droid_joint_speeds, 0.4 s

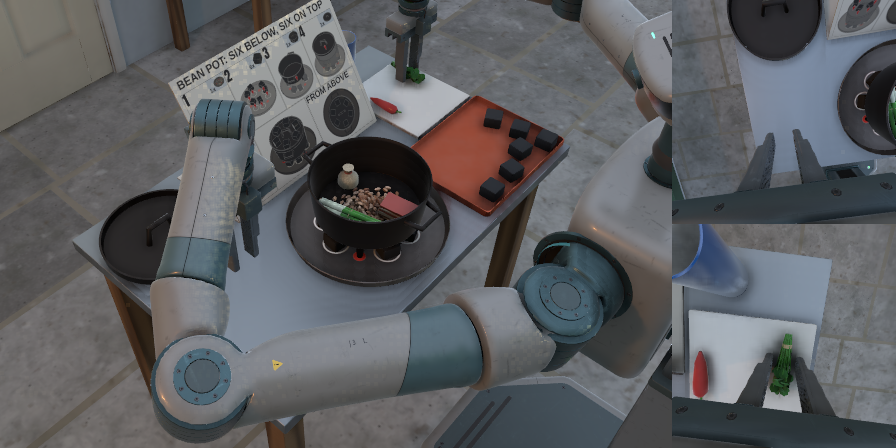R joints 93 39 -99 64 -85 84 -154, 747 -371 25, 0 0 -100, -3 -100 0, 36. L joints 102 63 -83 114 103 -104 53, 513 363 184, 1 0 -100, -1 -100 0, 29. Torso joints 569. Base. Camera -74 797 1040, 45 -50 -74, -74 -67 0

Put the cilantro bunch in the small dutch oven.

[0.09, 0.01, 0.02, 0.03, 0.03, 0.10, 0.02, 0.74, 0.00, 0.00, 0.00, 0.00, 0.00, 0.00, 0.00, 0.77, 0.000, 0.000, 0.000, 0.000]
